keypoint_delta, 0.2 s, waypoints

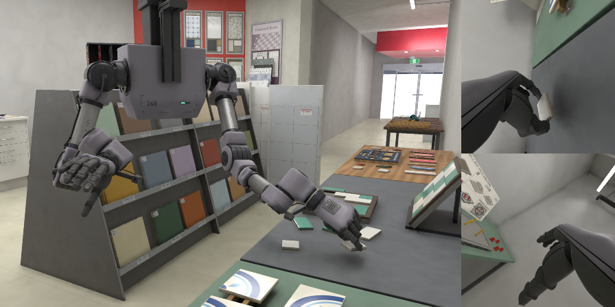R -312 242 771, -23 61 -76, 25 -72 -65, 96, tips 15 -12 123, 26 105 124, 5 106 125, -16 106 122, -40 102 103. L 337 419 961, 63 76 17, -39 12 92, 28, tips 14 -15 124, 23 -73 125, 5 -43 68, -11 -40 61, -27 -38 55. Base. Camera 467, 0 18 98, 100 -1 0

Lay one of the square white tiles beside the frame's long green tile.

R500500500 L519478538501499497494501527t502485498i499514497m500500498r500500498l500500499 B500500500
